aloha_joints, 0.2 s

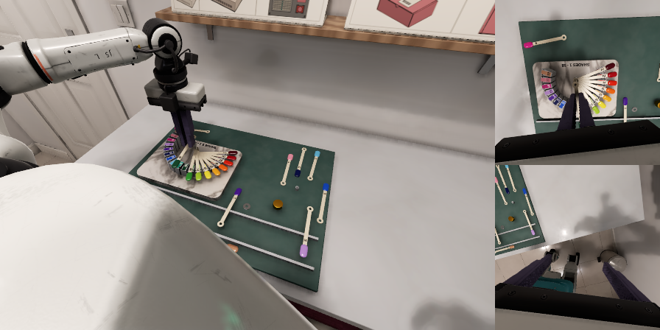R joints 117 42 -79 117 -58 105 -99, 326 -152 301, 0 0 -100, 0 -100 0, 128. L joints 71 92 -70 105 -89 91 43, 357 501 105, 0 0 -100, 50 -87 0, 8. Torso joints 392. Base. Camera 128 55 502, 50 48 -72, 69 -73 0
[1.247, 1.599, -1.230, 1.832, -1.555, 1.587, 0.758, 0.06, 2.038, 0.728, -1.377, 2.037, -1.013, 1.838, -1.720, 1.00, 0.392, 0.000, 0.000, 0.000]

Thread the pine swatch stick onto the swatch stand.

[1.243, 1.597, -1.233, 1.832, -1.559, 1.582, 0.759, 0.00, 2.039, 0.727, -1.377, 2.037, -1.013, 1.839, -1.719, 1.00, 0.392, 0.000, 0.000, 0.000]
